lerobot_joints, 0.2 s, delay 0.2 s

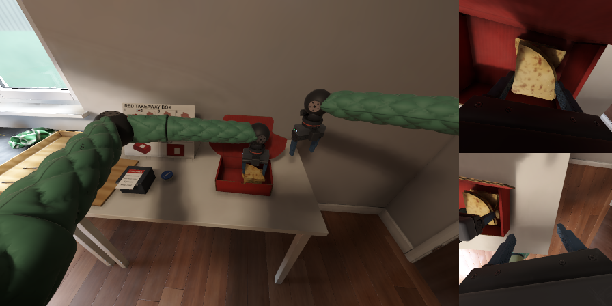R joints 101 52 -104 110 94 -82 39, 738 -248 203, 0 0 -100, 32 -95 0, 84. L joints 85 23 -97 100 83 -82 75, 729 -58 73, 0 0 -100, -5 -100 0, 81. Torso joints 648. Base. Head 5 38. Camera 151 5 639, 78 7 -62, 9 -100 0
{"right_j1.pos": 101.5, "right_j2.pos": 51.5, "right_j3.pos": -104.4, "right_j4.pos": 110.3, "right_j5.pos": 94.3, "right_j6.pos": -82.4, "right_j7.pos": 38.9, "right_grip.pos": 76, "left_j1.pos": 84.5, "left_j2.pos": 23.0, "left_j3.pos": -97.1, "left_j4.pos": 100.1, "left_j5.pos": 83.0, "left_j6.pos": -81.7, "left_j7.pos": 75.4, "left_grip.pos": 73, "t1.pos": 648.2, "forward.pos": 0.0, "left.pos": 0.0, "turn_left.pos": 0.0, "pan.pos": 5.0, "tilt.pos": 37.9}

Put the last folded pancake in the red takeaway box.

{"right_j1.pos": 101.5, "right_j2.pos": 51.6, "right_j3.pos": -104.4, "right_j4.pos": 110.4, "right_j5.pos": 94.3, "right_j6.pos": -82.4, "right_j7.pos": 38.9, "right_grip.pos": 76, "left_j1.pos": 83.4, "left_j2.pos": 22.7, "left_j3.pos": -98.5, "left_j4.pos": 99.4, "left_j5.pos": 81.6, "left_j6.pos": -80.0, "left_j7.pos": 75.4, "left_grip.pos": 72, "t1.pos": 648.5, "forward.pos": 0.0, "left.pos": 0.1, "turn_left.pos": 0.0, "pan.pos": 5.0, "tilt.pos": 37.9}
